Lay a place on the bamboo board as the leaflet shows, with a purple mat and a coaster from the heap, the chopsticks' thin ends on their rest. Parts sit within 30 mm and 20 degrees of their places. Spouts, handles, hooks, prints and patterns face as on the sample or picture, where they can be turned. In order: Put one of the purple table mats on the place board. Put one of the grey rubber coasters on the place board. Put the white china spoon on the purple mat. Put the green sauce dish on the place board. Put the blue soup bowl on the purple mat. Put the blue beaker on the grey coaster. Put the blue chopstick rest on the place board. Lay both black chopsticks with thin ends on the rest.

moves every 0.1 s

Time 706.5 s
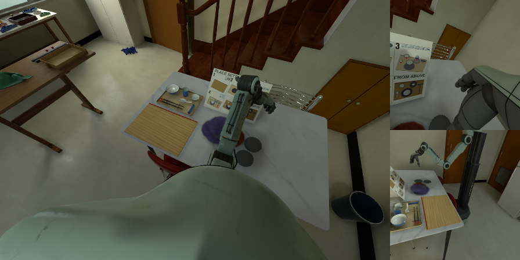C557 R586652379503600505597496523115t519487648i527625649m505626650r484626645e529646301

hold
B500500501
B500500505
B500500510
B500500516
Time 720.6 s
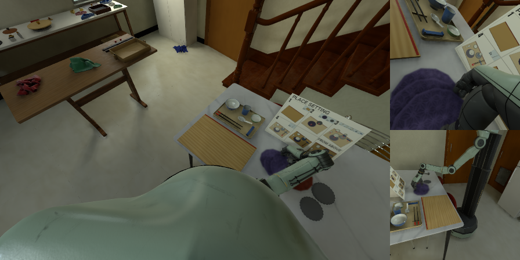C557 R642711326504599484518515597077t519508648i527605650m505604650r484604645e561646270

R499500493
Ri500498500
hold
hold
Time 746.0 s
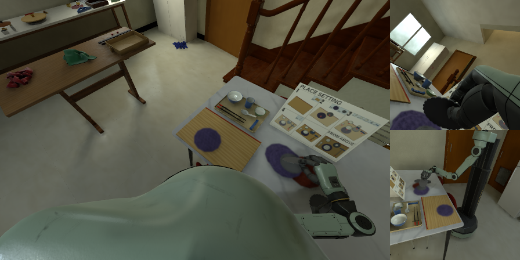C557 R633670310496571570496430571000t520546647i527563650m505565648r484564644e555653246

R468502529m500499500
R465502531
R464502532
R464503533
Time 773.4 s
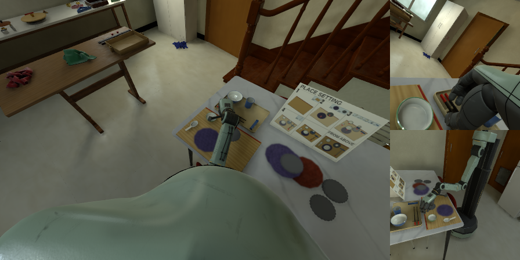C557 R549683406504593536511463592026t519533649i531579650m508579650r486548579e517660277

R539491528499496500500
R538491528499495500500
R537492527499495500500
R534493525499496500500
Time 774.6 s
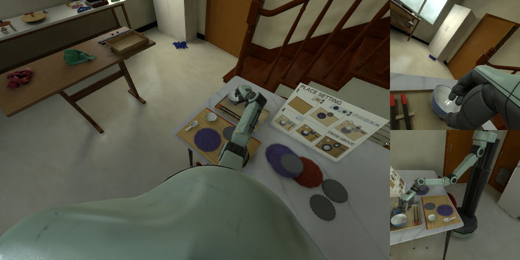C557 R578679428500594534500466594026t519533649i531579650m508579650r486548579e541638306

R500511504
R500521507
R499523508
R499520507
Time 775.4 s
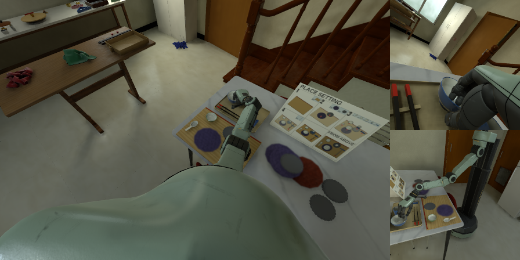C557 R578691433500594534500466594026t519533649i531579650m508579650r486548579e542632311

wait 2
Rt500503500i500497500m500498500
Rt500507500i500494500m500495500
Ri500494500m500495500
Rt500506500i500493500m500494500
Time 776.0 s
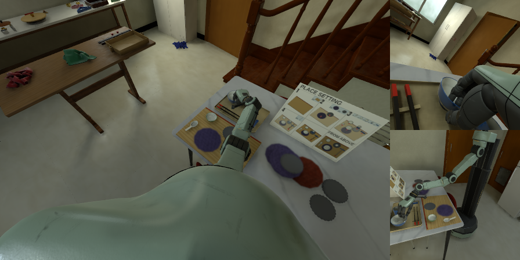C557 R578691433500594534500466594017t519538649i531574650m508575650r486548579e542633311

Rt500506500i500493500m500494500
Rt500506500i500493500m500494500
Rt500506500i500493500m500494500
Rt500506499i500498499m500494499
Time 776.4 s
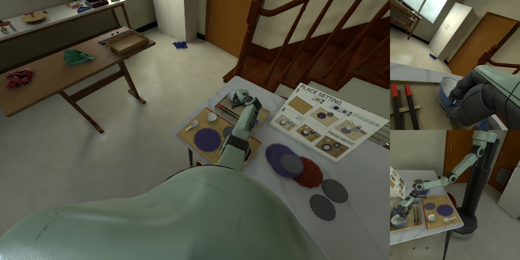C557 R578691433500594534500466594003t519545649i531567651m508568650r486548579e542632311

Rt500501500m500494500
R500495498t502516494i498490496m499493496r500501499
R500488497t504530487i496482494m498487493r500500497
R500483496t506542479i495478491m498483489r500500496
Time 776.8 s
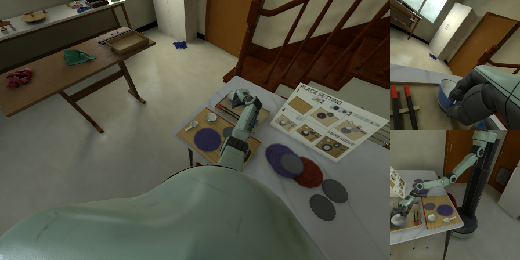C557 R578688432500594534500466594000t519546649i531565650m508565650r486549578e542634309

R499481494t506540479r500500496
R497483492t506540479i494478490m499481489r500500497
R496486492i493479490r500500497
R497493495r500501497
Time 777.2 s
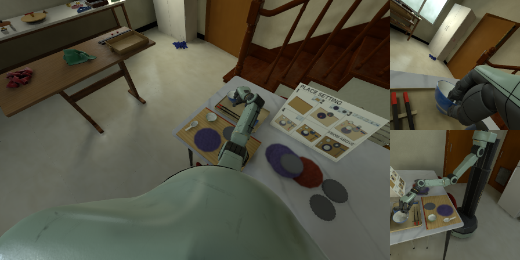C557 R577681429500594534500466594000t520547648i534563650m510566650r486548574e540638306

hold
R500500500r500501497
hold
R499498498500499500500r500501497
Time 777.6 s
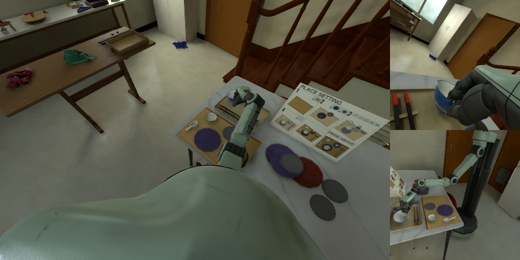C557 R577681428500594534500466594000t520547648i534563650m511566650r486550570e540638305

R494493490501497500500
R489488480502496500500
R483491469502494501500t506540479m495480488r500501499
R478496461502493501500
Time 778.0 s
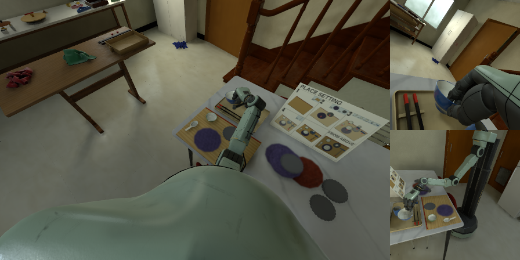C557 R572677420497593536494464593000t520547648i534563650m511566650r486551568e537645298

R476500457502492501500
R474501455502491501500
R474502454502491501500
R475502454502491502500
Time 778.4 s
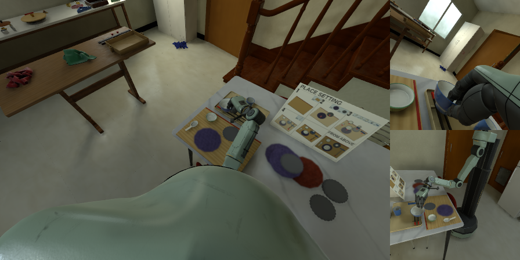C557 R560678401493592538483461591000t520547648i534564650m508566650r486551568e529656282

R474502455502491502500
R474502455502491502500
R474502455502491502500
R474502455502491501500
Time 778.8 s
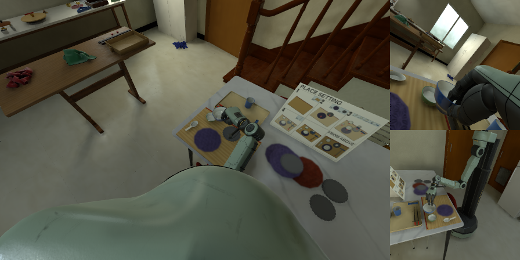C557 R548678381486591540472458586000t520547648i534563650m508566650r486551568e521663266

R475503455502491501500
R475503455502491502500
R476504458502492502500
R478506462502493501500i492478490
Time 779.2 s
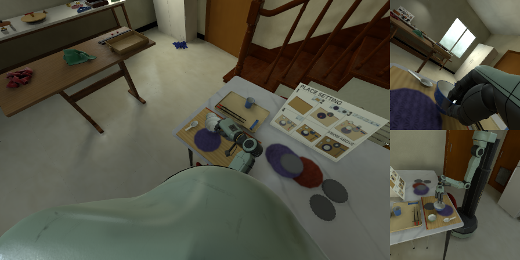C557 R537679361480589541462454580000t520547648i534563650m508566650r486551568e511666252

R481509468501493501500
R485512474501494501500
R491515483501495501500
R495516491501496501500
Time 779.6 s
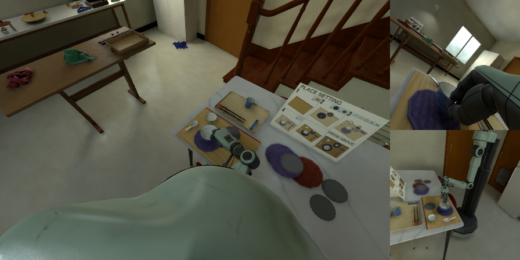C557 R530685350476588542456452576000t519548648i529565651m508565650r486551568e505666244

R498514496500498501500
R500510499t507538480
R500505500
hold
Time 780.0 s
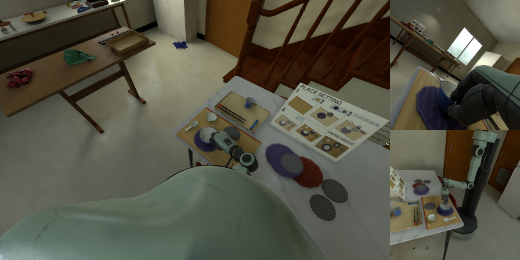C557 R530689349475587541455452575000t520548648i528565651m508565650r486551568e504666243

hold
Rt503520492i499488495m500490495
R500501501500499500500t499500500i500499500m500499500
Rt500499500i500501500m500501500
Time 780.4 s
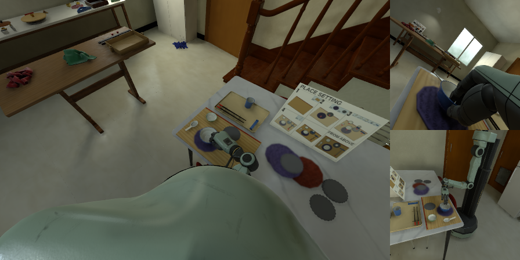C557 R530689349474587541454452575001t520546649i529566651m508565650r486551568e504666243

hold
R499500500500499500500t500500499i499501499m500501499
Rm500501500
Rt500496500i499504500m499505500r500500501
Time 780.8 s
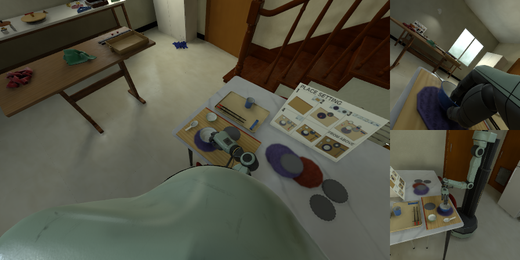C557 R529689349474588541454452574003t520545648i528568651m508567650r486551568e505666244

R501498500t500492500i501509499m500508500r500498505
R504491498t500488500i502511499m500511500r500499506
R509484499500501500500t500488500i502511499m501511500r500499506
R517483508499504500500t500489500i502510500m500512500r500499506
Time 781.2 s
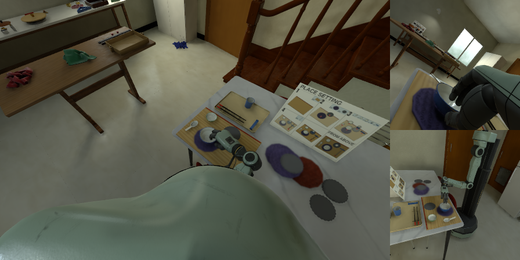C557 R532684349475588541455452575028t520532648i530580650m508579650r486550574e506666245

R524486520498508500500t500490500i501510500m500511500r500499505
R528490530497512500500t500489500i501510500m500511500r500499504
R530492535497513499500t500489500i500510500m500511500
R531493538498514499500t500488500i500511500m500511500
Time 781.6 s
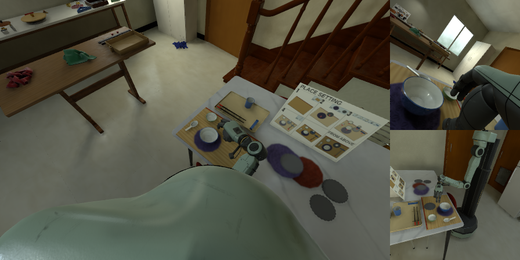C557 R546680363482589541468455584054t520520648i531593650m508594650r486549579e513666253

R531495539498514499500t500488500i500511500m500511500
R531495539498514499500i500508500
R531495539498514499500
R530495539498514499500i500502500
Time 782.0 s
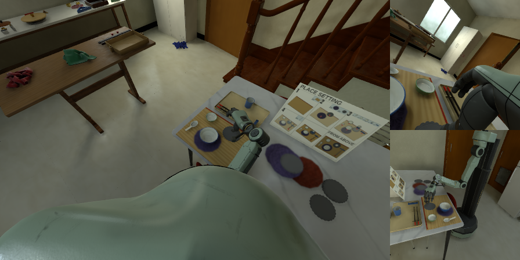C557 R560678380491591540487459590073t519510648i531602650m508602650r486548579e522663264

R530495539498515499500
R531495539498515499500
R531496539498514499500
R531496540498514499500
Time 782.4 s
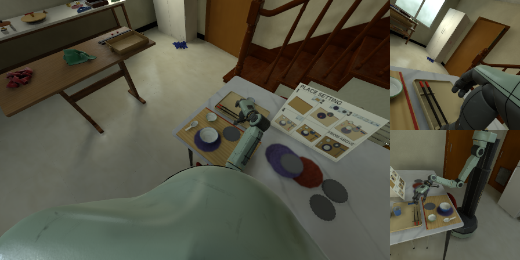C557 R574676397499593537506463593074t519509648i531603650m508603650r486548579e529658278

R531495540498514499500
R530495539498514499500
R530495539498514499500
R530496538498514498500
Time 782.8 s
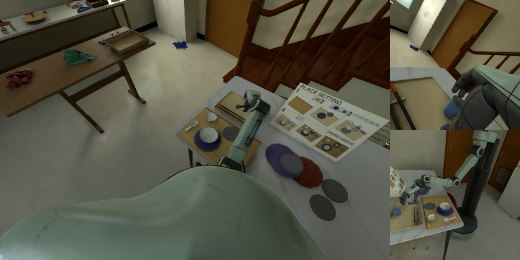C557 R589674414506594533526467591074t519509648i531603650m508603650r486548579e536648293

R528496536498513498500
R525497533498512499500
R522498529499510499500
R518502523499508499500
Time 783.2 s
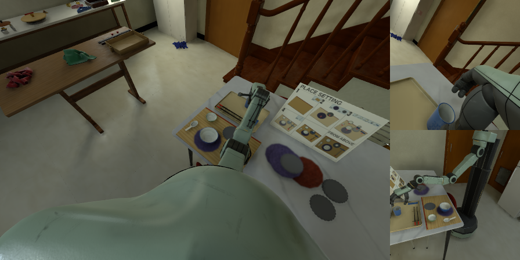C557 R600673428512595528540469586074t519509648i531603650m508603650r486549579e542635308

R514505517499506499500
R507504509500504499500
hold
R499501500500500499500
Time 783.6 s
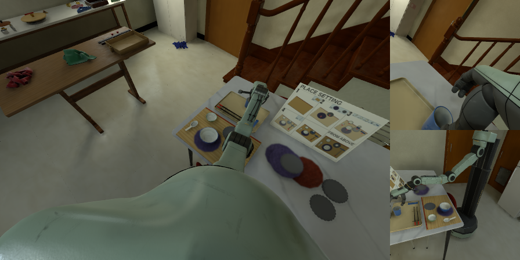C557 R603675431514595527544469584074t519509648i531603650m508603650r486549579e544629313

hold
R500501500
hold
hold
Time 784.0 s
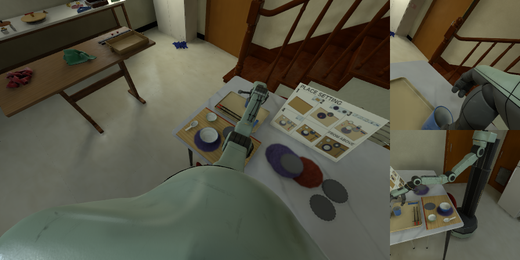C557 R603675431514595527544469585074t519509648i531603650m508603650r486549579e544629313

R500509500
R500518500
R500522499
R500522500
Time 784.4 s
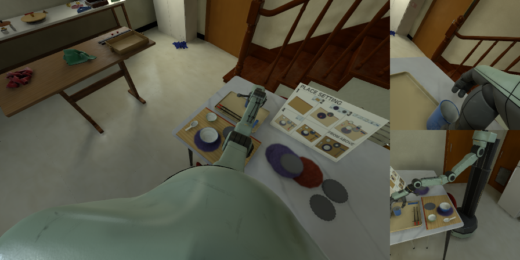C557 R603683431514595527544470585074t519509648i531603650m508603650r486549579e544629313

R500520500
R499516500
R500513500
R500509500
